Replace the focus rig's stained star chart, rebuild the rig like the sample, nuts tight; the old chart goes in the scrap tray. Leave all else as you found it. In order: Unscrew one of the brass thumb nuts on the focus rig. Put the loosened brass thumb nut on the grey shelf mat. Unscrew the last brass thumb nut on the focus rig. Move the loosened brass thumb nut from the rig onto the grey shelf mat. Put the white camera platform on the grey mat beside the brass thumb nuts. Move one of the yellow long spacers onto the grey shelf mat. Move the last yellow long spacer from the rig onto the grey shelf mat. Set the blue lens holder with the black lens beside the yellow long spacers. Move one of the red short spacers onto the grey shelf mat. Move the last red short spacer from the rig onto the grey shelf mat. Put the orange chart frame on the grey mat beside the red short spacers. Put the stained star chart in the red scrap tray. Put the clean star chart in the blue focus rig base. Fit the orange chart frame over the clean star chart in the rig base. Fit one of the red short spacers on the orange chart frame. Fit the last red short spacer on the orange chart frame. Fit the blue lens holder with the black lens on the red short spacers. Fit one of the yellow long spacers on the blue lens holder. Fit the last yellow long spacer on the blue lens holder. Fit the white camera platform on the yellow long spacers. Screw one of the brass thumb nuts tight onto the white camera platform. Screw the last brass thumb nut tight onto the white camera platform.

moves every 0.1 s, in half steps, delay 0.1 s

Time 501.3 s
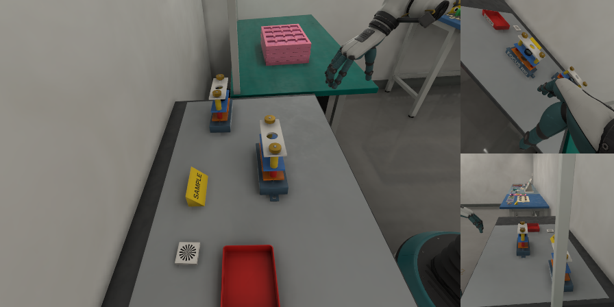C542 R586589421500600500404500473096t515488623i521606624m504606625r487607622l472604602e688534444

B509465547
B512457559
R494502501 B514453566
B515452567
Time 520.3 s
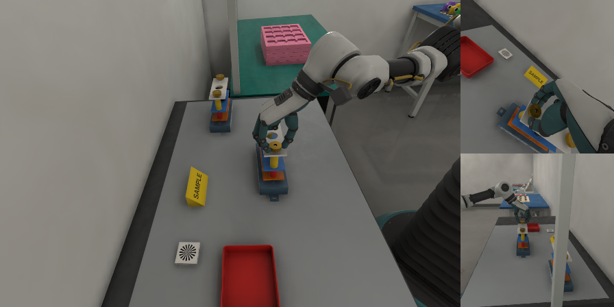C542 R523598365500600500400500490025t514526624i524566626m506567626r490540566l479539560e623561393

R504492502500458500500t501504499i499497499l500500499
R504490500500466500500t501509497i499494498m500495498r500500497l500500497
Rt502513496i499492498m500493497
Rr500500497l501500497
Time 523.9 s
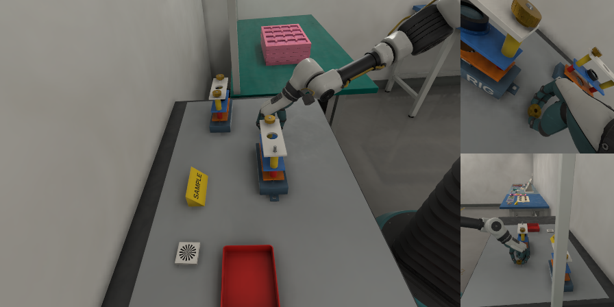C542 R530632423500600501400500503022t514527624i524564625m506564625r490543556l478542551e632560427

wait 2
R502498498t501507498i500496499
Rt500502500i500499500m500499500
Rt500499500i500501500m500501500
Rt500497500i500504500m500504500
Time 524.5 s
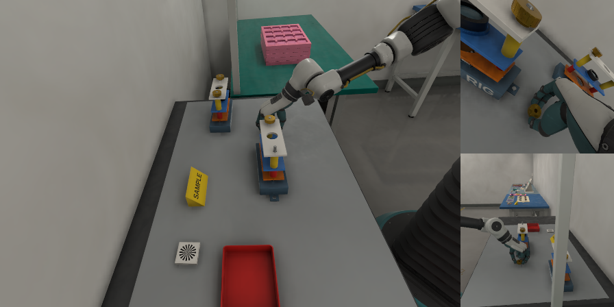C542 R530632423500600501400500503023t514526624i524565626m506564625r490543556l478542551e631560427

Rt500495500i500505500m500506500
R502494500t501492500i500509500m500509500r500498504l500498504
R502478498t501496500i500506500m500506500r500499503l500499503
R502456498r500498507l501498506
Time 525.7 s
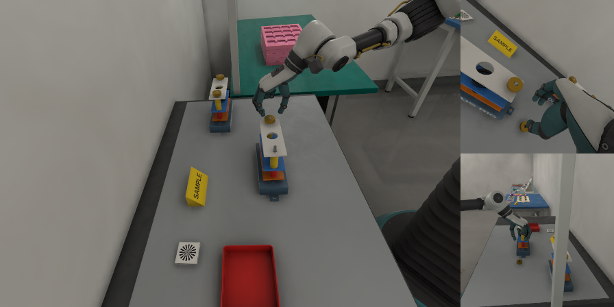C542 R527601410500600501400500503039t515520624i524574625m506574625r490541565l478540559e628554434

R487446437l500499501
R489474441
R492504455
R494524473
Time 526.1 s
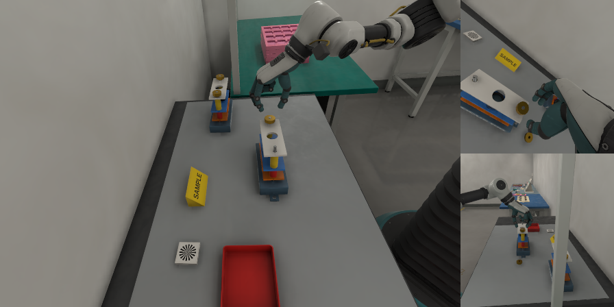C542 R524592398500600500400500502039t515520624i524574625m506574625r490540566l478539560e624556424

R499534490
R502532496
R504518498
R504506500
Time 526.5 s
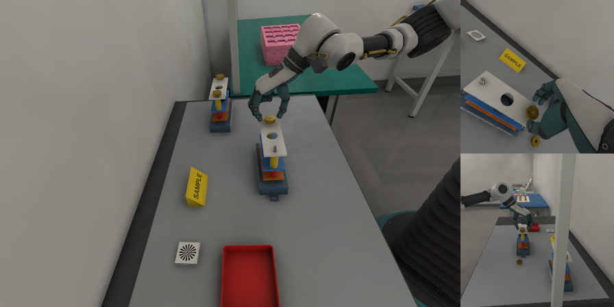C542 R524599396500600500400500502039t515520624i524574625m506574625r490540566l478539560e625559420

R502498500
hold
hold
R501496536t500502500i500498500m500499500
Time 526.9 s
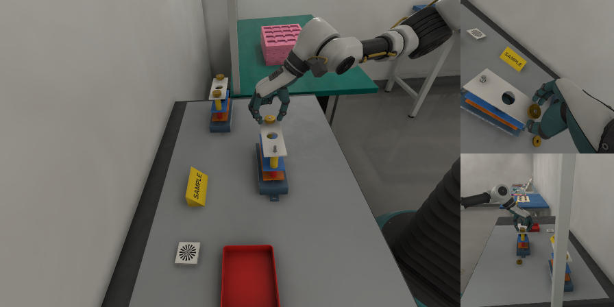C542 R524599396500600500400500502039t515520624i524574625m506574625r490540566l478539560e625559420

R504496565t501507499i499496499m500496499r500500499l501500499
R523496536t500502500i500498500m500499500r500501500l501500500
R541496471t501507499i499496499m500496499r500500499l500500499
R527496416t500500501i500499500m500499500r500500501l500500501
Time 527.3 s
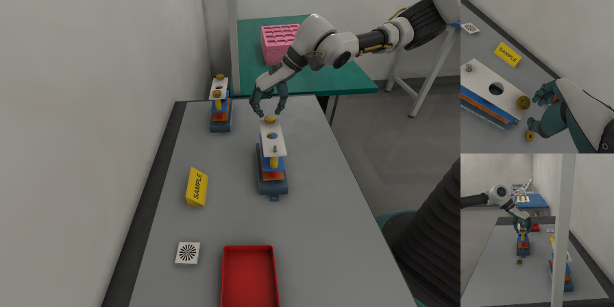C542 R527599402500600500400500502033t515524624i523572625m506571625r490540566l479539559e628557428

R495496397t500506499i500495499m500496499r500500498l500500499
R465498421t500509498i501485498m500495499r500500497l501500497
R448498470t501511498m501488497l501500497
R454494546t499494502i500502501m501501501r500500502l500500501
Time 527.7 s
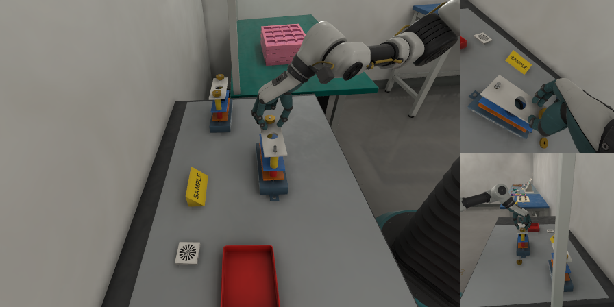C542 R522599388500600500400500502018t516533622i523566624m506566624r490540563l479539557e623560412

R478496592t499490502r500500502l500500502
R518498598
R550500577t493491501m500502500r500500501l500500501
R566500524t482489503
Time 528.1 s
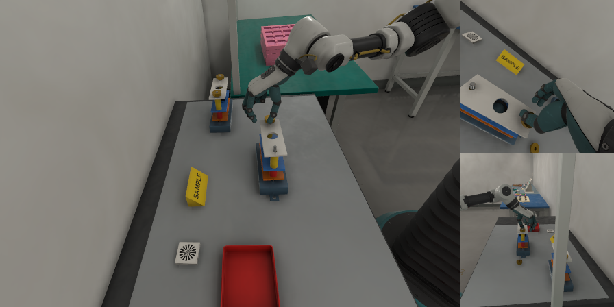C542 R521597399499600498400499502028t539527622i523570625m507571626r490540565l479539559e624556424

R561510471t476490503
R520506413t485497500
R483498396500498500500t494502499
R456498428t499504500i501489499
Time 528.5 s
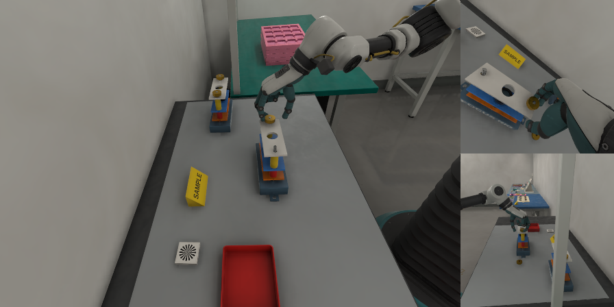C542 R526599393500600499400500503040t513520624i523574626m506576626r490540566l479539559e627561418

R447496486t502503500m501494499
R461496561i500499500m500498500
R491496602i500501500
R530496593
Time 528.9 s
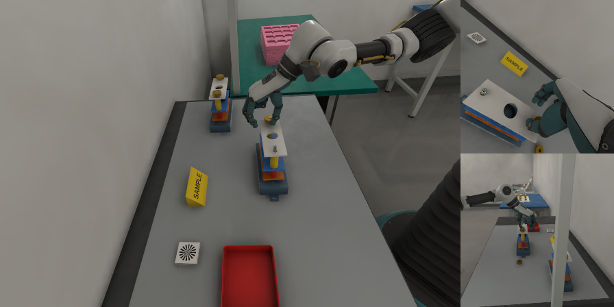C542 R519599395500600498400500502035t529520625i523570626m506570625r490540566l479539559e622557417

R557498563t489503500
R555496489t491510499
R543498425t497503500
R505494398
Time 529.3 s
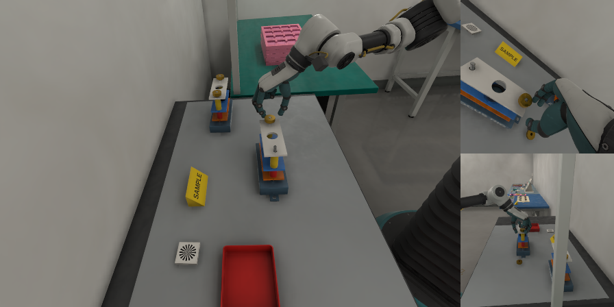C542 R528599400499600500400499502035t517523624i522577626m506570625r490540566l479539559e628558426

R474496401t498500500i501494499
R454498452i501491499
R448496520i501498500
R469496582
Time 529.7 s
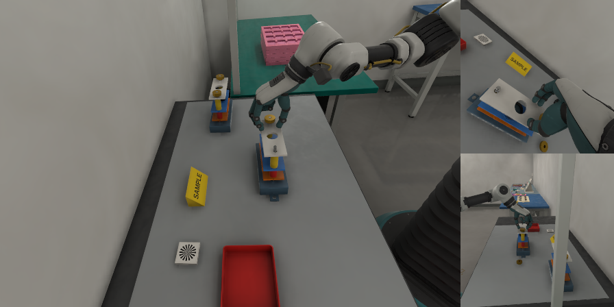C542 R520599390500600500400500502032t515523624i524570625m506571625r490540566l479539559e622559412

R503496603i500501500
R541498582
R560496543t485506500
R553498465t492506499
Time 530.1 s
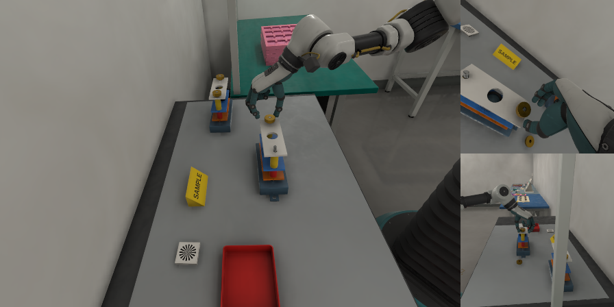C542 R525599404500600500400500502034t516522625i524571625m506570625r490540566l479539559e627556428

R532496412t498502500
R493496399t499500500
R463496413t501500500i501490499
R450496474
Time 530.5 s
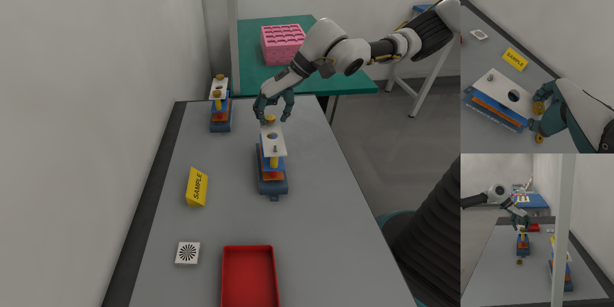C542 R525599390500600500400500502034t515523625i524571625m506572626r490540566l479539559e626561414

R450496542i500499500
R482498593
R515496600
R550496571
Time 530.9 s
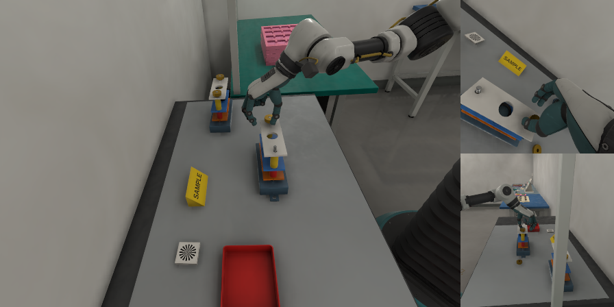C542 R520599398500600499400500502041t530514625i524570625m506571625r490540566l479539559e623557420

R560496521t483510499
R549498444t495504499
R518496403t499501500
R480496400
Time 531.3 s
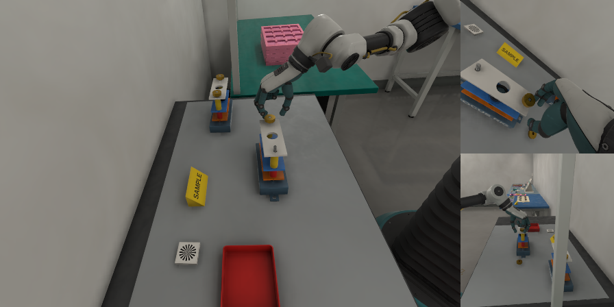C542 R528599397499600500400499503038t514523624i523580626m506573626r490540566l479539559e628560423

R456498428i500490499
R448496500t501500500
R458496563i500499500
R493496600i500501500
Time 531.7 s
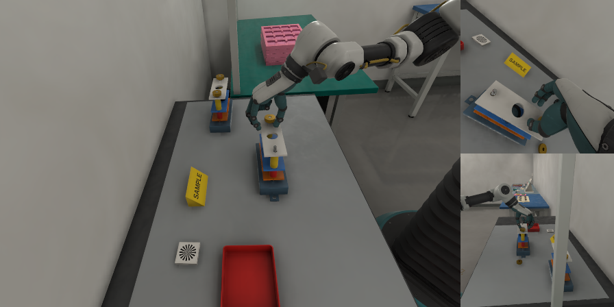C542 R519599392500600500400500502033t518522625i523570625m506571625r490540566l479539559e621558413

R530496595
R555498557t489504500
R559496495t490510499
R539496425t497503500
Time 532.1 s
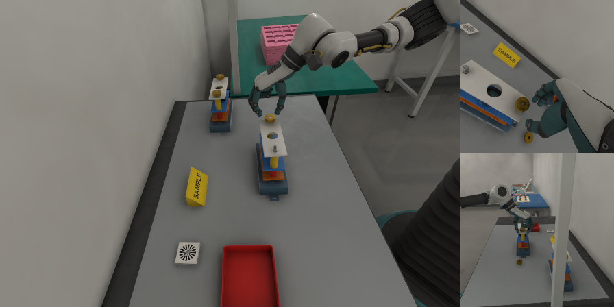C542 R526599403500600500400500502033t517522625i524571625m506570625r490540566l479539559e628557428

R507494396t498501500
R472496405t499499500i501494499
R452498448t500499500i501492499
R450496524i500498500
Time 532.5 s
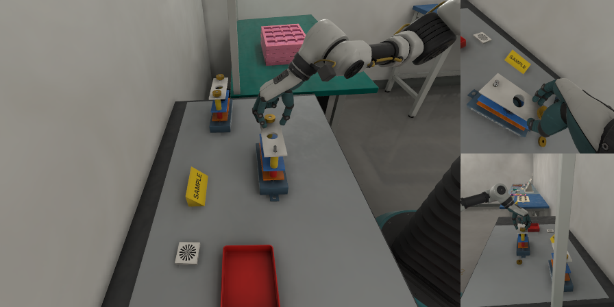C542 R523599388500600500400500502033t515523624i524571625m506571626r490540566l479539559e624560412

R467498579
R504498593
R536496575
R536496549t488508500
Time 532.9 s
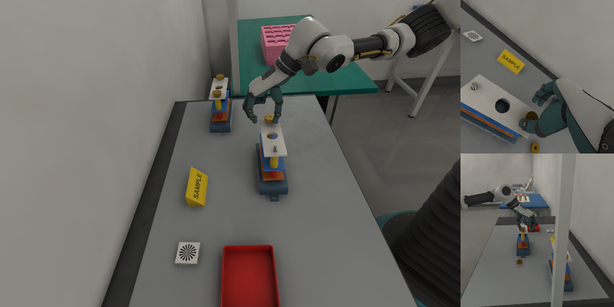C542 R522599401500600500400500502039t521517625i524570625m506570625r490540566l479539559e624556423

R519496518t492508499
Rt498502500
hold
hold
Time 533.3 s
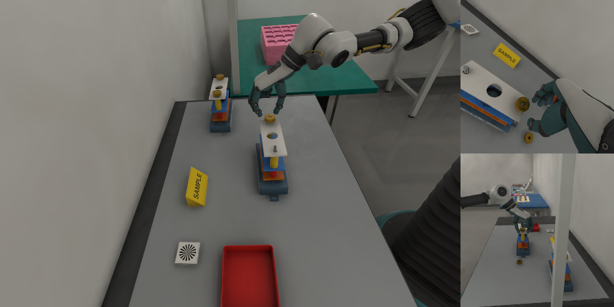C542 R524598404500600500400500502032t514523625i524570625m506570625r490540566l479539559e626556427

hold
R504498500
hold
R504498500
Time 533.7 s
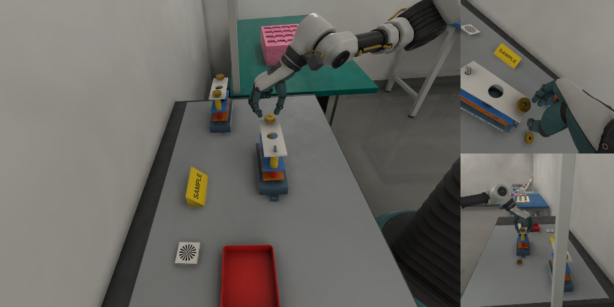C542 R524599404500600500400500502032t514523625i524570625m506570625r490540566l479539559e626556427

hold
hold
R524496480
R540494459
R528496426
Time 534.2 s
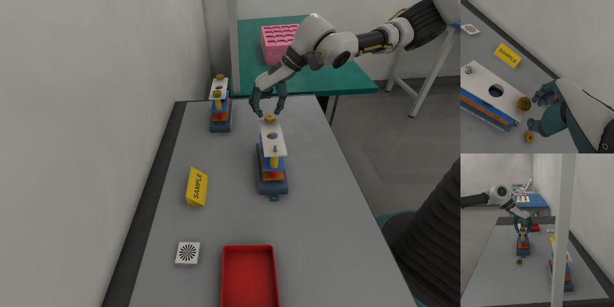C542 R526599402500600500400500502033t514523625i524571625m506570625r490540566l479539559e628557427

R496496407
R466498425i501489499
R450498470
R452494542i500499500
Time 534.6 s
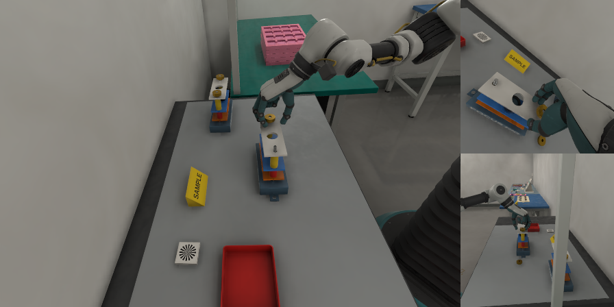C542 R524599389500600500400500502033t514523625i524570625m506571626r490540566l479539559e624560412

R476496590i500501500
R515496600i500501500
R547498578t494502499
R557498517t489511499
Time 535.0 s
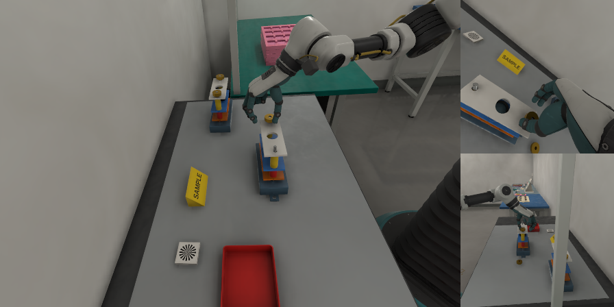C542 R521598402500600500400500502039t521516626i524571625m506570625r490540566l479539559e625556426

R551496446t496504499
R520494403t497501500
R487496396
R458498430i501488499
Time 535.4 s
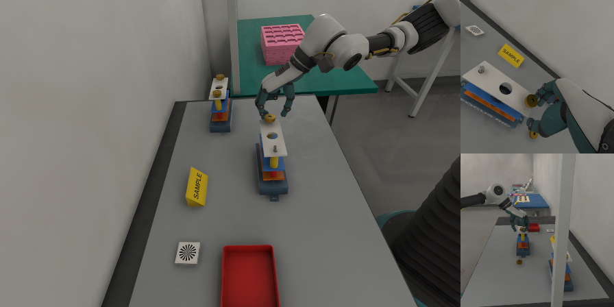C542 R527598395499600500400499503039t515523624i524577626m505577627r490540566l479539559e627561418

R447498489i500496499m501493498
R459496561i500499500m500499500
R487496599
R526496595i500501500
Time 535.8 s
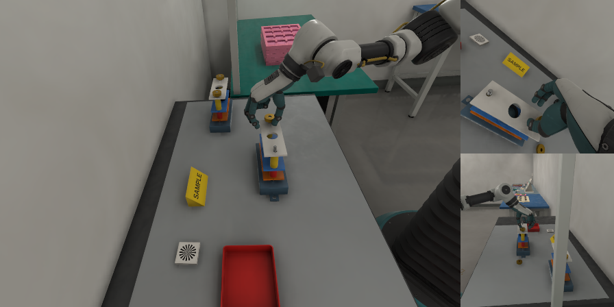C542 R519598394500600499400500502034t522522625i524570625m506570625r490540566l479539559e622557417

R553496565
R557498493t490510499
R546496432t498503499
R509494400t500501500
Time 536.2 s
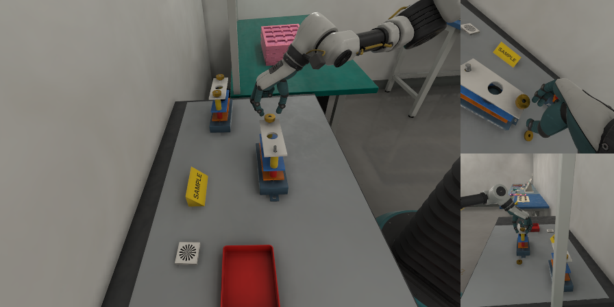C542 R527598402500600500400500502033t514523625i524572625m506571626r490540566l479539559e629558427

R477496398
R455498444i500489499
R447496510i500497500m501496499
R465496575i500499500m500499499
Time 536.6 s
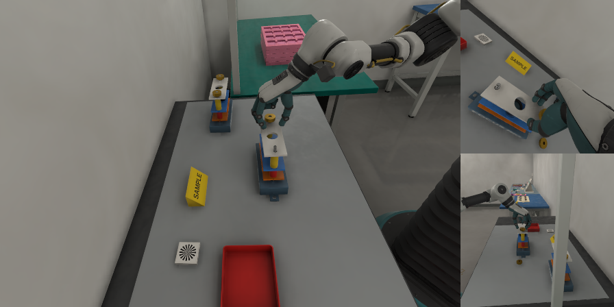C542 R522598388500600500400500502032t515523625i524570625m506571626r490540566l479539559e622559412

R497496602i500501501
R537496586i500501500
R556496549t488509499
R557498471t496505499
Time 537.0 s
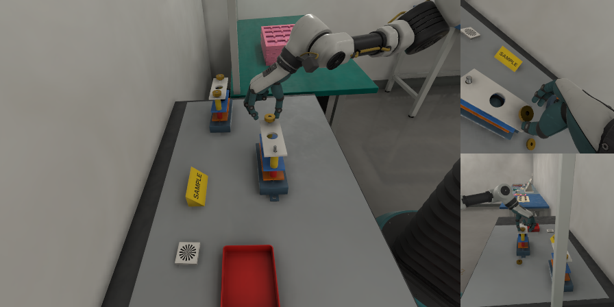C542 R523598404500600500400500502035t516521625i524570626m506570625r490540566l479539559e626555428

R537496417
R499496398t499500500
R471498411i500490499
R476500476
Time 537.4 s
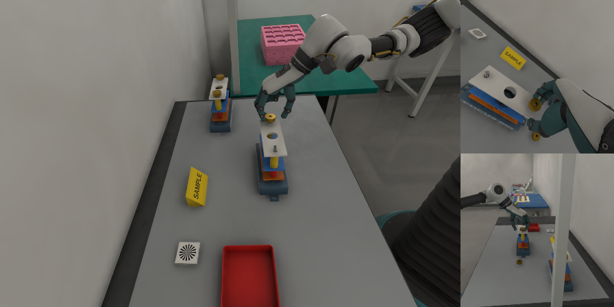C542 R526598392499600500400499502036t515523624i524573625m506575626r490540566l479539559e626561415

R490496543i500499500
R503498560500498500500
R505496535500496500500t500505500i500496500m500496500
R503496506500494500500
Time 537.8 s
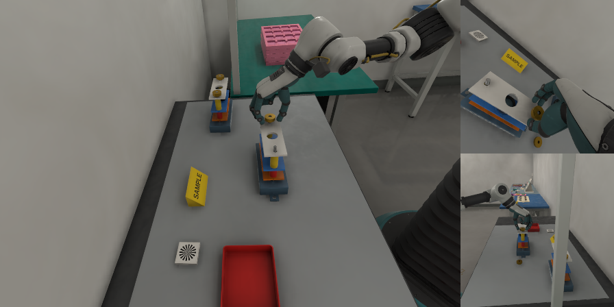C542 R524598396500600500400500501033t515523624i524570625m506571625r490540566l479539559e625558421

R502496496500492500500t500505500i500495500m500496500
R503496494500480500500t500504500i500501500m500496500
R502496496500468500500t501503499i500499500m500499500
R502492500500460500500t502508498i499496499m500497499r500500498l500501498
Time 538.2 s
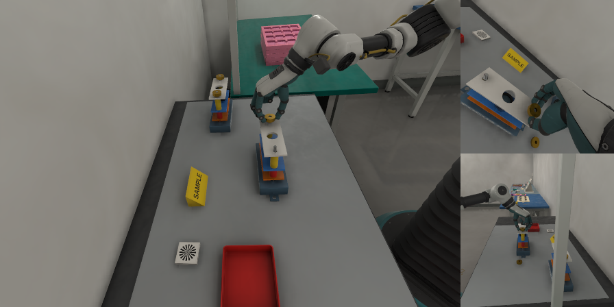C542 R524598396500600500400500492025t514527625i524568625m506566625r490540566l479539559e625557424

R502490500500460502500t502512497i499494499m500496498r500500497l501500497
R502490498500474502500t501508498i499495499
R502494498t501509498i500494499m500495499r500500497l501501497
Rr500500497l501501498
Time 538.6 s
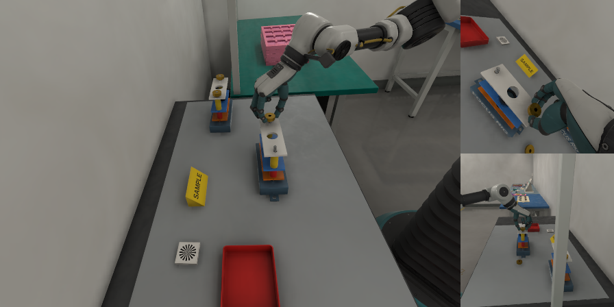C542 R524597396500600500404500470023t515529624i523567625m506566625r490540563l479539557e624554428

Rt501510498l500500498
Rm500496498r500500497l500500498
R502488498t501511497l500500498
R502472498m500495498r500501497l500501498
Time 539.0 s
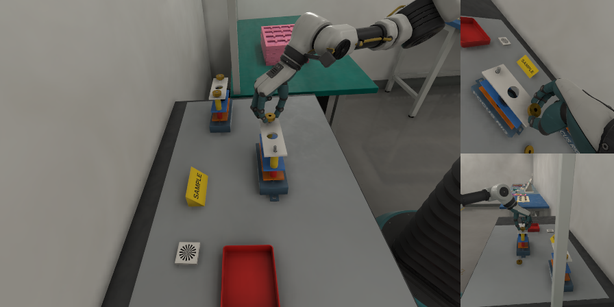C542 R524597396500600500404500470022t515529624i524566626m506565625r490540560l479540554e624554428

R504464504i499494498l500501498
R507470517500502500500t501511497
R514484541500508498500t501512497r499501499
R522496568500514500500r499501499l500501499
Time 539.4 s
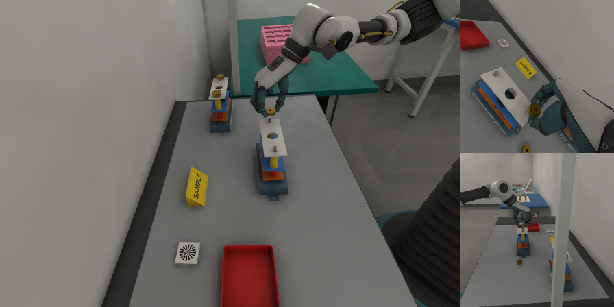C542 R525593398500600500404500471022t515529624i524566625m506565625r491541557l479541552e624551433

R528514589500518500500t501513496i498493498m500494498
R532536597500520500500r500501499
R532552597500520500500t502513496
R530560595500518500500
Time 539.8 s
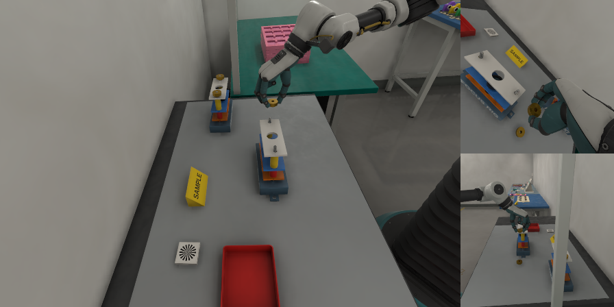C542 R530597415500600500401500483022t514529624i523566625m506565625r490542556l478542551e631543449

R530564593500518500500
R530566593500520500500
R528566589502518500500
R527568585502518500500
